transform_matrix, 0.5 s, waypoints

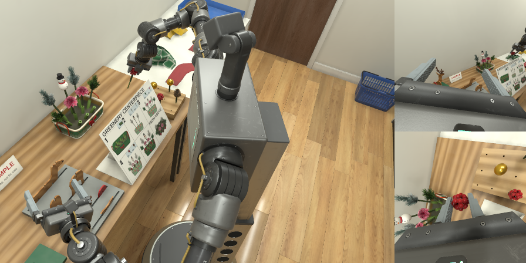R 371 -616 261, 31 -36 -88, -95 -10 -30, 36. L 513 245 513, 57 -82 -7, -79 -53 -30, 110. Base. Camera 262 736 1295, -13 -68 -72, -99 5 14
right matrix: -0.023 -0.949 0.313 0.371 -0.928 -0.096 -0.361 -0.616 0.373 -0.299 -0.879 0.261; gripper: 0.036
left matrix: -0.210 -0.792 0.573 0.513 -0.229 -0.530 -0.817 0.245 0.950 -0.303 -0.070 0.513; gripper: 0.110
base: 0.000 0.000 0.000

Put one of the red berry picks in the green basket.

right matrix: -0.234 -0.905 0.356 0.493 -0.904 0.069 -0.421 -0.552 0.356 -0.420 -0.834 0.211; gripper: 0.032
left matrix: -0.210 -0.792 0.572 0.513 -0.228 -0.529 -0.817 0.246 0.951 -0.303 -0.070 0.513
